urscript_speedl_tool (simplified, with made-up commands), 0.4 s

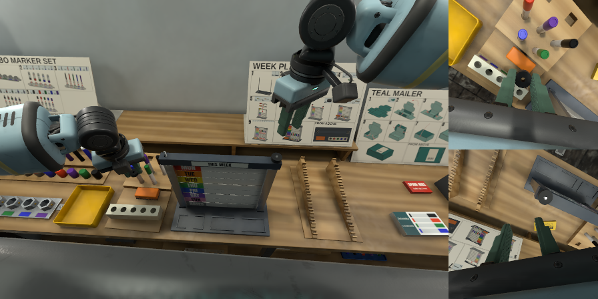R 150 279 324, 0 100 0, -83 1 -55, 36. L -277 459 326, -7 98 18, 92 0 38, 23. Base. Head 4 48. Camera 628, 0 74 67, 100 0 0

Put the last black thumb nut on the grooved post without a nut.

right: speedl(in_tool([0.040, 0.105, 0.038, 0.00, -0.02, -0.36]), a=5)
right: rq_move(171)
left: speedl(in_tool([-0.049, 0.124, -0.243, 0.22, 0.00, -1.00]), a=5)
left: rq_move(255)
set_base([0.000, 0.000, 0.000])
set_head([0.00, 0.00])
